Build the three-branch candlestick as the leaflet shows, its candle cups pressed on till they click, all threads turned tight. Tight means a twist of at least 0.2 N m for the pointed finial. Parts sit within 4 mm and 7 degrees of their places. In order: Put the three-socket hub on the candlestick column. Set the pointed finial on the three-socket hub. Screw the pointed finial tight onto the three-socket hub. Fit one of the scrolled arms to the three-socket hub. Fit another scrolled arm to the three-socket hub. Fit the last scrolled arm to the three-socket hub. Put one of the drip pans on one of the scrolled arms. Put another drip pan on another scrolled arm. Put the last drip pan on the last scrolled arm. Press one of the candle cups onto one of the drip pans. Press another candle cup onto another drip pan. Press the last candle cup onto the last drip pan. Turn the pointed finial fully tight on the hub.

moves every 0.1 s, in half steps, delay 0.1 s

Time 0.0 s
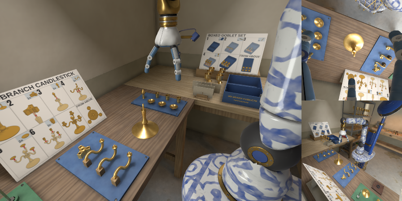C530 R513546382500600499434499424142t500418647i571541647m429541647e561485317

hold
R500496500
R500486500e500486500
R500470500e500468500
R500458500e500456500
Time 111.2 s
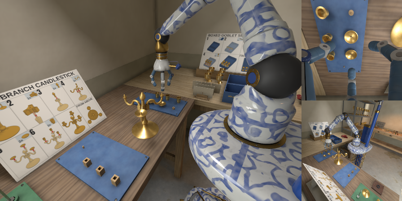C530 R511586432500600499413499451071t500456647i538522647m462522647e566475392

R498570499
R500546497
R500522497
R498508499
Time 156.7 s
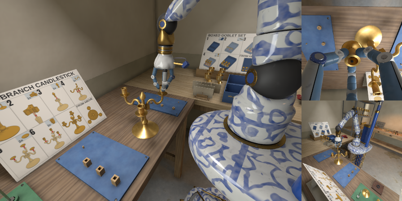C530 R510570396493600498414493450018t500485646i515509645m483510646e568457363

hold
R500502500
hold
Rm527485482
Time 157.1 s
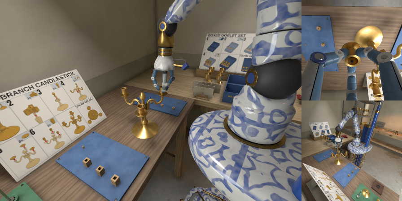C530 R510571396493600498414493450018t500485646i515509645m483510646e568458364

hold
R500502500499500502500
R502508501
R502512501499500502500
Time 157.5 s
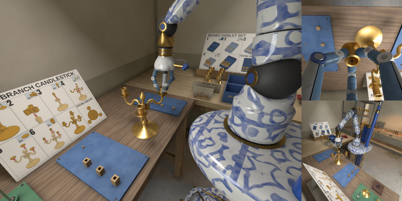C530 R510572396492600498414492450018t500485646i515509645m483510646e568458364

R502514501498500503500t499518490i475490484m527485482
R502514501
R503516500499500502500
R501516498499500502500
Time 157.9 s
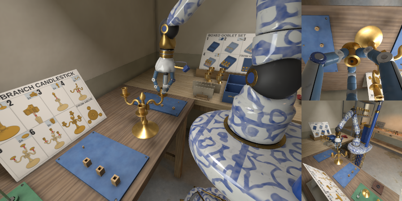C530 R510574397491600497414490450018t500485646i514509645m483510646e569458366

R501518498498500503500
R502518501
R497500500500500500500t500519489i477486485m526486484
R496496499501500498500
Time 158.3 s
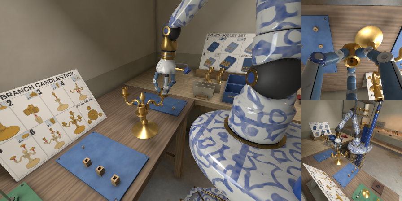C530 R511575397489599496414488450018t500485645i514509644m483509646e569459367

hold
hold
hold
hold
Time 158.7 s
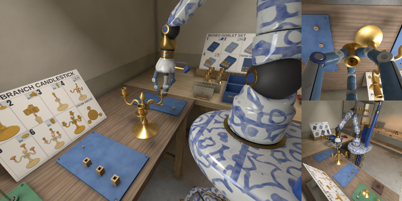C530 R510574397489599497414489450018t500485645i515508644m483509646e569459366

R500504497500500497500
R500502497
R500502497500500497500
R500500497501500498500
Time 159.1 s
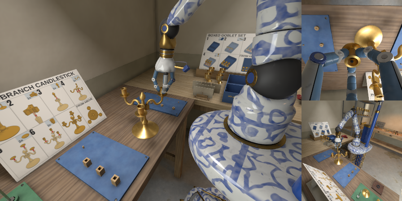C530 R510573397490599497414490450018t500485645i515508645m483510646e569458366

Rt500518490i476487485m526485483
hold
R500504500
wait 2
R500500500
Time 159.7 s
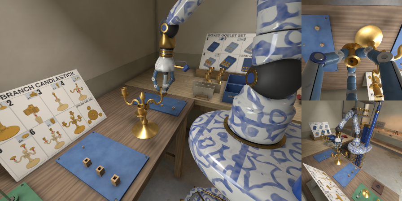C530 R510573397491600498414491450018t500485645i514508645m483509646e569458365

R500498500
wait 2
R501500498t500514493i481490489m520488488
R501498498t500505498i493497497m507496497
R500496500t500499500i501500500m500501500
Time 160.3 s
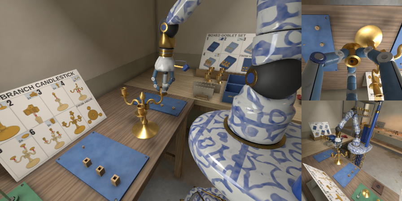C530 R510572397491600498414491450018t500485645i515509645m483509646e569458364

R502490501t500499500i501500500m499500500
R500480500t500498500i501500500m499500500
R497468498500498500500t500498499i501500499m499500499
R480462498501490496500t500493500i505503500m496503499
